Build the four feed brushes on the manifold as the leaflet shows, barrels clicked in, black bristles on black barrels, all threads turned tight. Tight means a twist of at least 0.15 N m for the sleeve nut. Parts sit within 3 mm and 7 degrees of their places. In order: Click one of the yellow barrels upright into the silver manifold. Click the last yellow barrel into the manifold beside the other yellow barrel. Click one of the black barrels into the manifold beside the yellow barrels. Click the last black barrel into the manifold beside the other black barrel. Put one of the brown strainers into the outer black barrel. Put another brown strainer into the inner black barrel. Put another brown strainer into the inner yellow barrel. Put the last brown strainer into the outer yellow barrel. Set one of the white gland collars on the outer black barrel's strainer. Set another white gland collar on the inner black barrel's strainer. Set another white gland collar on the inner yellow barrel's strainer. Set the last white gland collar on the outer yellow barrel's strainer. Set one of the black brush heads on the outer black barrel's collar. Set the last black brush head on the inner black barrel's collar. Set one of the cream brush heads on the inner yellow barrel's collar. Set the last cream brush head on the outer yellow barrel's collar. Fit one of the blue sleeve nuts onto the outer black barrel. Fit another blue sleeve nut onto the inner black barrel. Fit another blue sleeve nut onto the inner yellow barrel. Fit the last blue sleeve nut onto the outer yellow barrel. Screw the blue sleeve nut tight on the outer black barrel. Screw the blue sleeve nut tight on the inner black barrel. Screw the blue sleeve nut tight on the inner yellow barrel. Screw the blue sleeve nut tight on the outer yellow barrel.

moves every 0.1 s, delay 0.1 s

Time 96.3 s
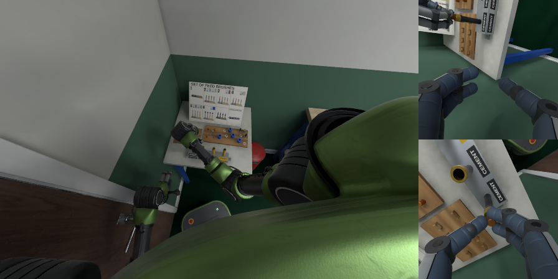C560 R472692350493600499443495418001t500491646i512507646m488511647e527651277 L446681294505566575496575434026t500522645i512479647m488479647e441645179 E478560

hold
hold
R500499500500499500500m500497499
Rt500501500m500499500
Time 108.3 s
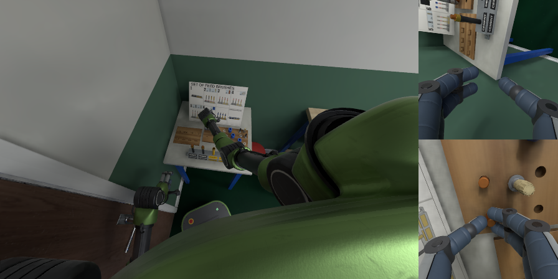C560 R497718401500600500479500402002t500490646i512508646m488510648e525640307 L446681293505566575496575434026t500522645i512479647m488479647e441645178 E478560

R503460479503503501500
R505459462502504501500
R507461448501504500500
R509464439500504500500
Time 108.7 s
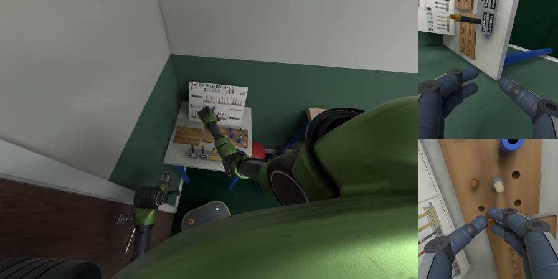C560 R498705392499600503475503403001t500490646i512508646m488510648e530647294 L446681293505566575496575434026t500522645i512479647m488479647e441645178 E478560

R510467435499504500500
R511468434498504500500
R511468434498503499500
R511467435498503499500
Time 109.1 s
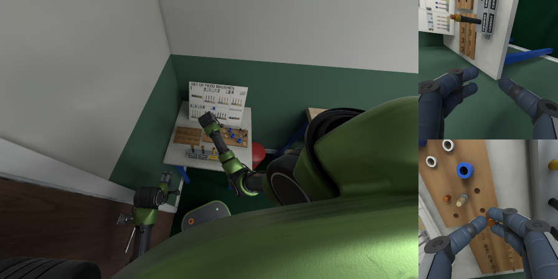C560 R501695371499600503471502404001t500490646i512508646m488510648e536652277 L446681294505566575496575434026t500522645i512479647m488479647e441645179 E478560

R511467437498503499500
R511470442498503500500
R510476449498503500500
R509488461
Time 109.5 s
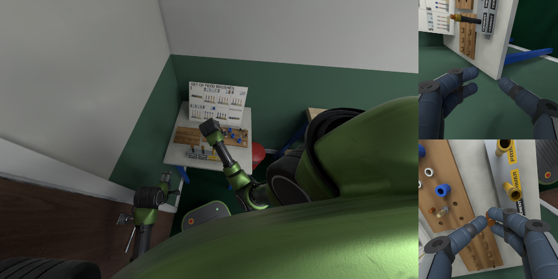C560 R504685352500600502468501405001t500490646i512508646m488510648e543654265 L446681294505566575496575434026t500522645i512479647m488479647e441645179 E478560

R506499472498502499500
R504504484
hold
hold
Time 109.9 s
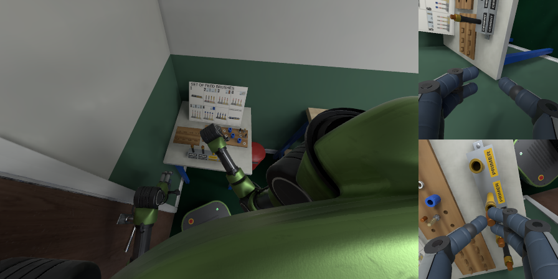C560 R506685345500600500466500406001t500490646i512508646m488510648e545654260 L446681294505566575496575434026t500522645i512479647m488479647e440645179 E478560

hold
hold
R501503499498500503500
R502506500496500505500
R502510500496500506500
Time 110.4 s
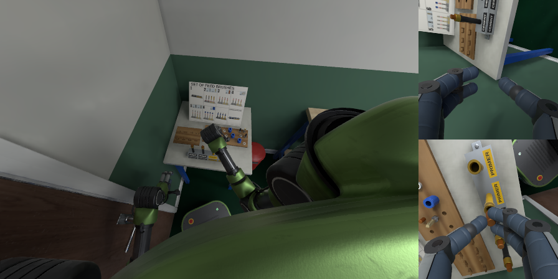C560 R506686345498600498466497406001t500490646i512508646m488510648e545654260 L446681294505566575496575434026t500522645i512479647m488479647e441645179 E478560

R501512500497500506500
R501514500498500504500
R501515499
R501511499
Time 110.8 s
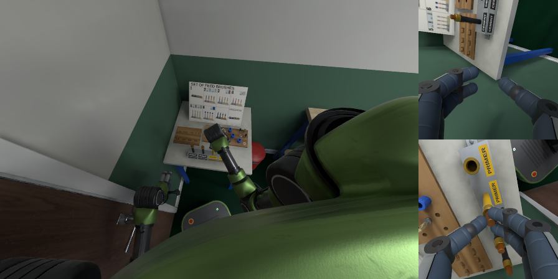C560 R506690345493600495467493406001t500490646i512508646m488510648e546654259 L446681294505566575496575434026t500522645i512479647m488479647e440645179 E478560

hold
R500502499
hold
hold
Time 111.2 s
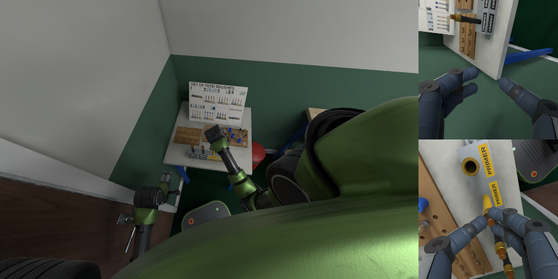C560 R506692345493600495467493406001t500490646i512508646m488509648e546654259 L446681294505566575496575434026t500522645i512479647m488479647e441645179 E478560

hold
Rt500501500i500499500m500498499
R500499500500499500500t500499500i500499500m500499500
Rt500499500i500502500m500502500
R500498500500500500500t500497500i500504500m500503500
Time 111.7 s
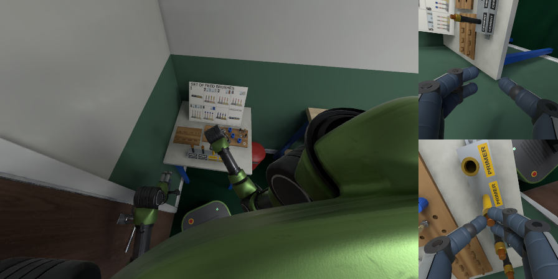C560 R506692345493600495467493406002t500489646i512508646m488510648e546654259 L446681294505566575496575434026t500522645i512479647m488479647e441645179 E478560

R501490499500501500500t500496500i500505500m500504500
R501481502501503500500t500494499i500507500m500507499
R503479516502512501500i500505500m500505499
R504485533503523502500m500503499
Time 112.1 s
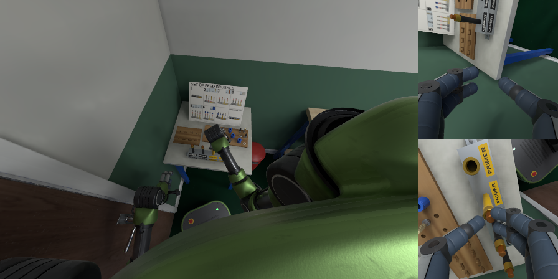C560 R506688346493600495465493407013t500484645i512514646m488515647e545654260 L446681294505566575496575434026t500522645i512479647m488479647e441645179 E478560

R505499550503531502500
R505513561502534501500m500499500
R505523566501534500500t500500501
R505528568501534499500
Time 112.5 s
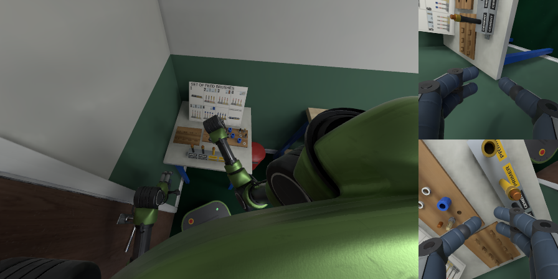C560 R507689362490600501437494423016t500483645i512516646m488516647e538653276 L446681294505566575496575434026t500522645i512479647m488479647e441645179 E478560

R505530568500533499500
R505530567500533498500
R504529562499531497500
R504529555499529496500
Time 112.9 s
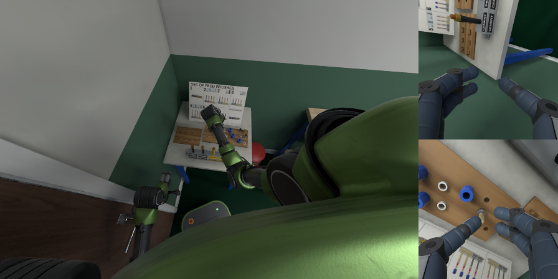C560 R509700387493600503410495456016t500483646i512516646m488516647e530645298 L446681293505566575496575434026t500522645i512479647m488479647e441645178 E478560

R503528541498524496500
R502527527498519496500
R501524513497513496500
R501520504498508496500
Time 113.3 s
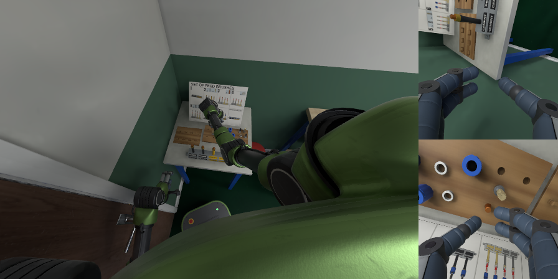C560 R510709398497600502403498477016t500483646i512516646m488516647e524634315 L446681293505566575496575434026t500522645i512479647m488479647e441645178 E478560

R501513499
hold
hold
hold
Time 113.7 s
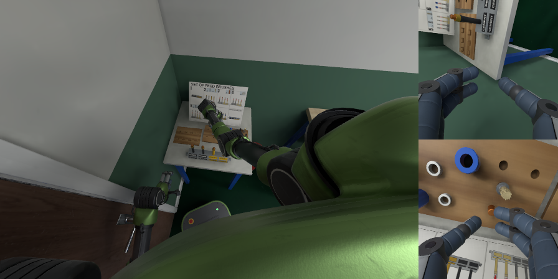C560 R510713399500600500402500482016t500483646i512516646m488516647e522631318 L446681293505566575496575434026t500522645i512479647m488479647e441645178 E478560

hold
R499505500
R499511499
R499515499
R500516498499500501500
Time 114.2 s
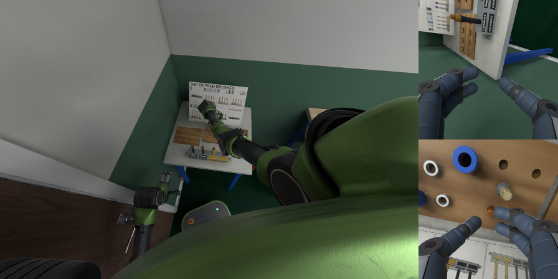C560 R509715399500600500402500482016t500483646i512516646m488516647e521629320 L446681293505566575496575434026t500522645i512479647m488479647e441645178 E478560

R500514499
R500510499
R500506498
hold
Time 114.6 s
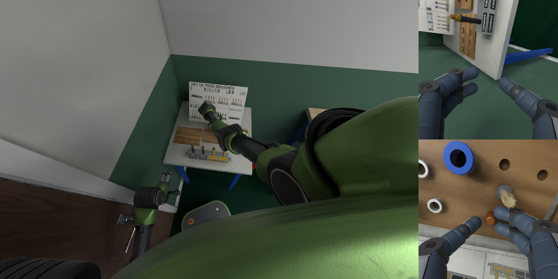C560 R509720399500600500402499482016t500483646i512516646m488516647e520626323 L446681293505566575496575434026t500522645i512479647m488479647e441645178 E478560

hold
hold
R501499499t500505500i500497501m500495500
Rt500506500i500496501
Rt500506500m500494500
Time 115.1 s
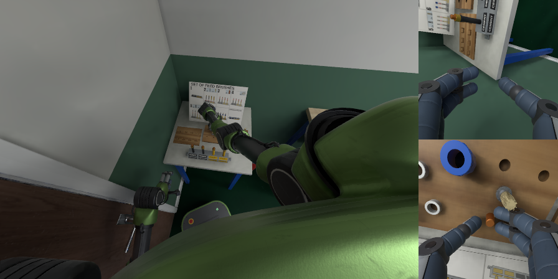C560 R509721399500600500402499482012t500485646i512515647m488514647e520626323 L446681293505566575496575434026t500522645i512479647m488479647e441645178 E478560

Rt500506500i500494500m500494500
Rt500506500i500494500m500494500
Rt500503499i500494499m500494499
Rt500503499i500498499m500497499
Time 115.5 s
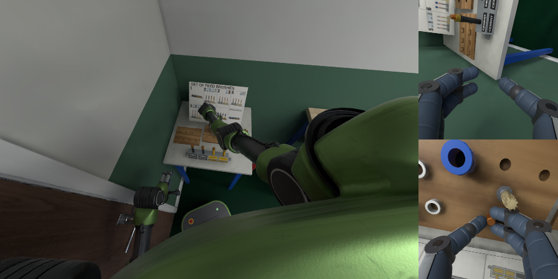C560 R509720399500600500402499482001t500491647i512510648m488508648e520626323 L446681293505566575496575434026t500522645i512479647m488479647e441645178 E478560

Rt500504498
R500498499
R500493499i500498499
R500486499
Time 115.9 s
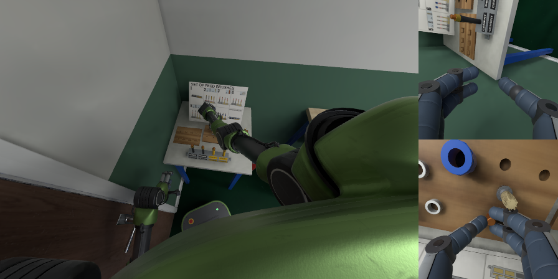C560 R509720399500600500402499482001t500491646i512510647m488508647e520626323 L446681293505566575496575434026t500522645i512479647m488479647e441645178 E478560

R501474499501500500500
R503463498502499500500
R505456489502496500500
R508454477501494500500
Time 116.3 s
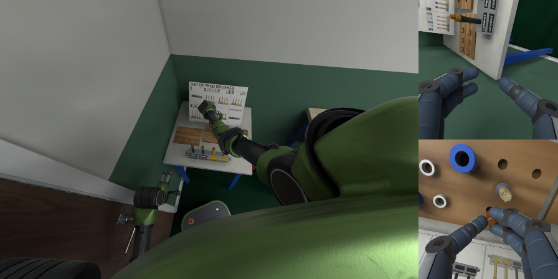C560 R510712399499600501402500481001t500491646i512510647m488508647e523633316 L446681293505566575496575434026t500522645i512479647m488479647e441645178 E478560

R510458461500492500500
R513464448499490500500
R514469439498489499500
R515472435498489499500
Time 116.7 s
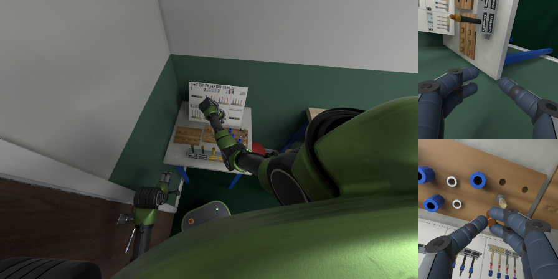C560 R513699387499600501404500472001t500491646i512510647m488508647e529645298 L446681293505566575496575434026t500522645i512479647m488479647e441645178 E478560

R516473434499489499500
R516475434499489500500
R516476435500489500500
R515477437500489500500
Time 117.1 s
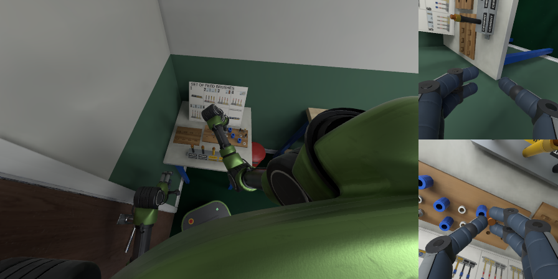C560 R518690366500600501408500461001t500491646i512510647m488508647e537652279 L446681294505566575496575434026t500522645i512479647m488479647e441645179 E478560

R514479442500490499500
R512484449499491499500
R510493461499492500500
R507501473498493500500
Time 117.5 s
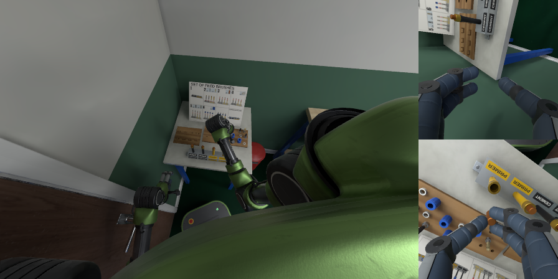C560 R522684348500600501413501451001t500491646i512510647m488508647e543654264 L446681294505566575496575434026t500522645i512479647m488479647e440645179 E478560

R504504485
R502503493
hold
hold
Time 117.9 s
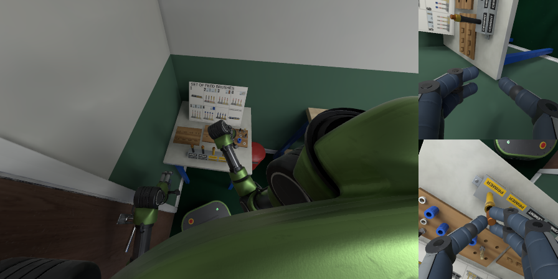C560 R523685343500600500416500446001t500491646i512510647m488508647e545654260 L446681294505566575496575434026t500522645i512479647m488479647e440645179 E478560

hold
R501503500498500503500
R501507501497500505500
R501511501497500505500
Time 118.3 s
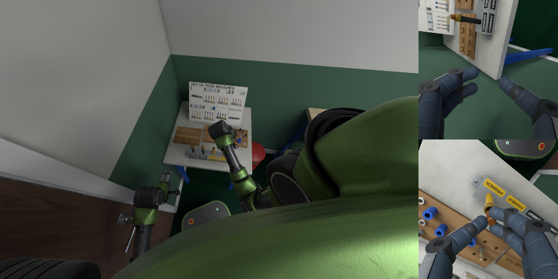C560 R523686343498600498416497446001t500491646i512510647m488508647e545654260 L446681294505566575496575434026t500522645i512479647m488479647e441645179 E478560

R501513500498500504500
R501514500t500503499m500497498
R501514500
R501510499
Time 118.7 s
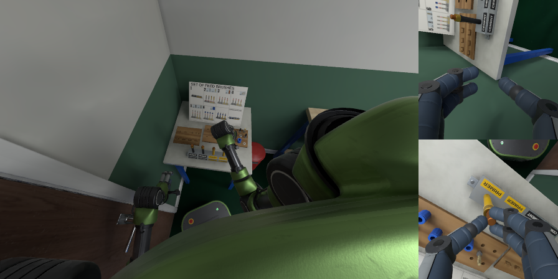C560 R523690343494600496416493446001t500491646i512510647m488508647e545654259 L446681294505566575496575434026t500522645i512479647m488479647e440645179 E478560

hold
hold
R500500499
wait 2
Rt500502499i500499499m500499500
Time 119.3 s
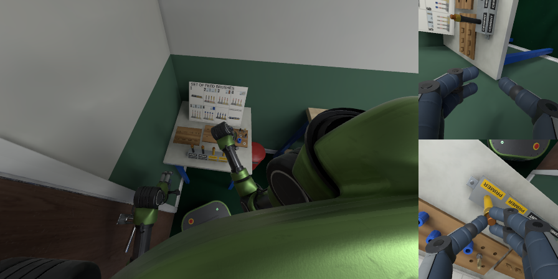C560 R523692343494600496416493446000t500491646i512510647m488508647e545654259 L446681294505566575496575434026t500522645i512479647m488479647e440645179 E478560

R500500499500499500500t500496499i500504499m500505500
Rt500489500i500509500m500511500
R500498499500500500500t500487500i500510500m500512500
R500489499t500491500i500508500
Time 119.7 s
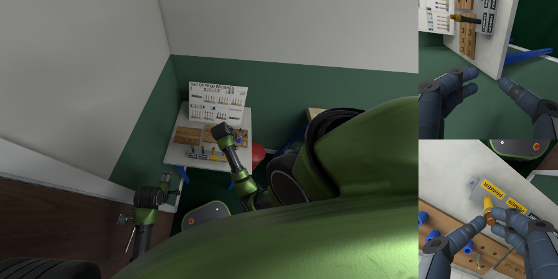C560 R523692343494600496416493446013t500485646i512515647m488514647e546654259 L446681294505566575496575434026t500522645i512479647m488479647e440645179 E478560

R502479501502501501500m500505500
R510467508506503502500
R519459516511505503500
R526458524515507504500
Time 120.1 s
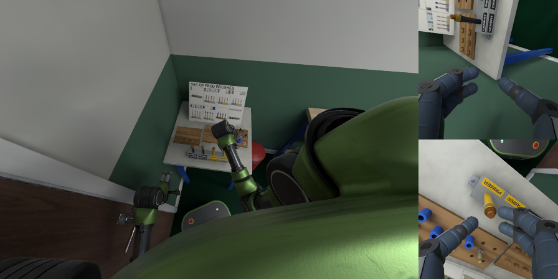C560 R525685345493600500415494447025t500478645i512521646m488521647e545654260 L446681294505566575496575434026t500522645i512479647m488479647e441645179 E478560

R530461527517507504500
R528468525515507503500
R523475520512506501500
R514484513508504500500
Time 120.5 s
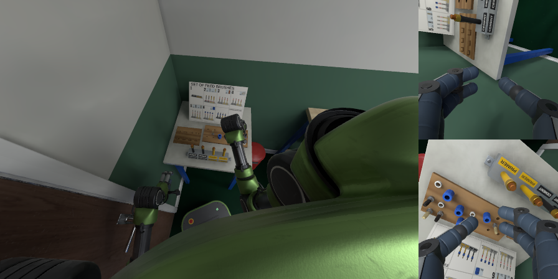C560 R534673354489598517412499453026t500478645i512521646m488521647e545654260 L446681294505566575496575434026t500522645i512479647m488479647e440645179 E478560

hold
hold
R501499500501500500500
hold
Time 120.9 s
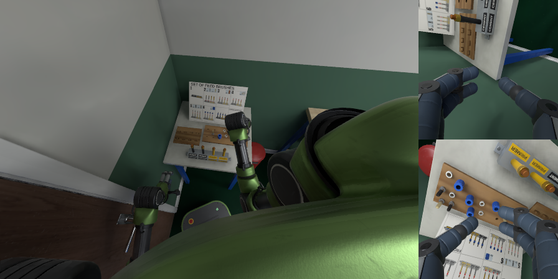C560 R536670356490597523410501456026t500478645i512521646m488521647e545654261 L446681294505566575496575434026t500522645i512479647m488479647e440645179 E478560

hold
B499496500
B494485500
B488471500
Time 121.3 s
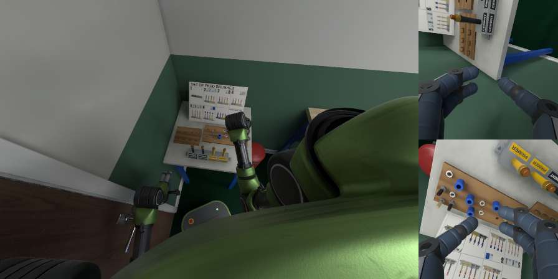C560 R537670356490597523410501455026t500478645i512521646m488521647e547654261 L447681294505566575496575434026t500522645i512479647m488479647e443645179 E478560

B484459499
B482453499
B482454499
B485463500
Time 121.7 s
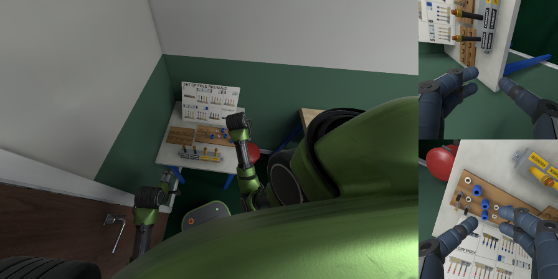C560 R537670356490597523410501456026t500478645i512521646m488521647e547654260 L447681294505566575496575434026t500522645i512479647m488479647e443645179 E478560

B491477500
hold
hold
hold
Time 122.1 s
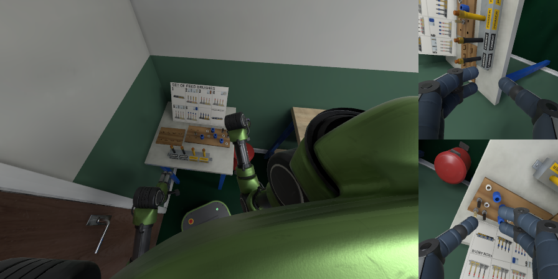C560 R534670356489597523411501455026t500478645i512521646m488521647e541654260 L444681293504566575496575434026t500522645i512479647m488479647e438645178 E477560

hold
hold
hold
hold
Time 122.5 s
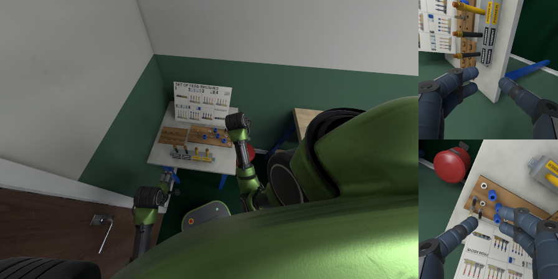C560 R537670356490597523410501456026t500478645i512521646m488521647e546654261 L447681294505566575496575434026t500522645i512479647m488479647e441645179 E478560

hold
hold
hold
hold
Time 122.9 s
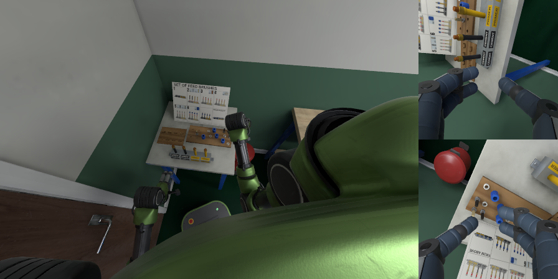C560 R536670356490597523410501455026t500478645i512521646m488521647e544654261 L446681294504566575496575434026t500522645i512479647m488479647e440645179 E478560

hold
hold
R501507502499497499500t500501500i500499500m500498500
R499516505497494498500t500502500
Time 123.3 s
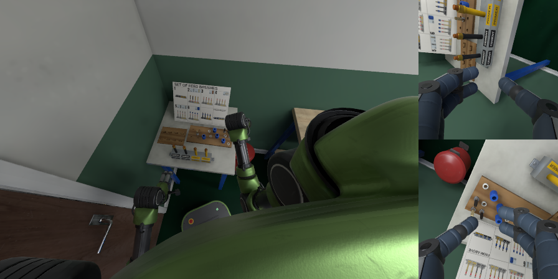C560 R536670356490597523411501455026t500478645i512521646m488521647e544654261 L446681294505566575496575434026t500522645i512479647m488479647e440645179 E478560

R498529509495490496500
R497540513494486495500i500499500
R496551516493482494500t500502500i500498500m500498500
R496558519492479494500t500500501i500499500m500499500
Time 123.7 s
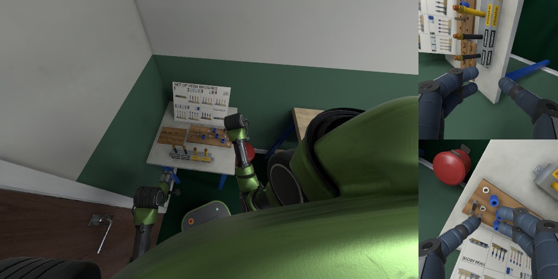C560 R536680360492598516417502445022t500480645i512520646m488519647e544654262 L446681294505566575496575434026t500522645i512479647m488479647e441645179 E478560

R496561519492478494500t500499500
R496561518493479494500t500499500
R496556515494481494500
R497550511495484495500
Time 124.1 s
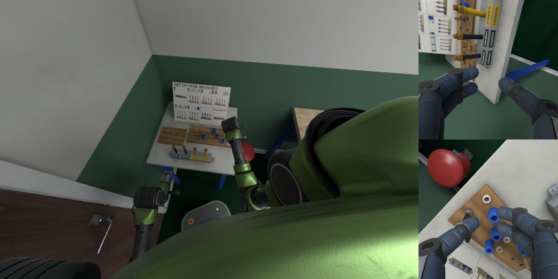C560 R534700366496600505432501426022t500480646i512519646m488518647e543654267 L446681294505566575496575434026t500522645i512479647m488479647e440645179 E478560

R498540507496489497500
R500532502498493499500
R500520500499496500500
hold
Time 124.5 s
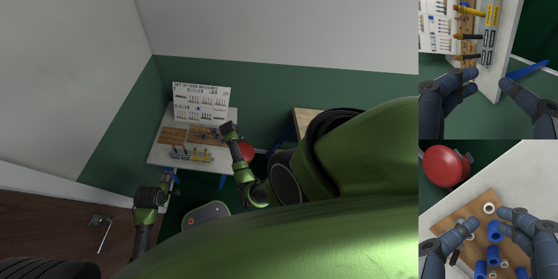C560 R534713368500600500442500418022t500480646i512519646m488518647e543654269 L446681294505566575496575434026t500522645i512479647m488479647e441645179 E478560

hold
hold
hold
R501508499
R501516499
